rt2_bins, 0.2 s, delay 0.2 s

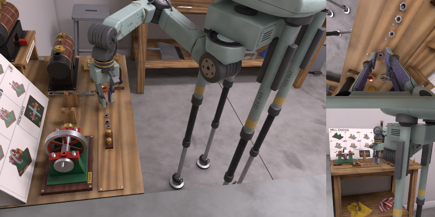R 547 -228 39, 0 0 -100, 99 -13 0, 21. Base. Camera 955 425 666, -56 -51 -65, -73 68 9

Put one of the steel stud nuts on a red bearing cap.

0 128 128 124 128 128 128 210 128 128 128
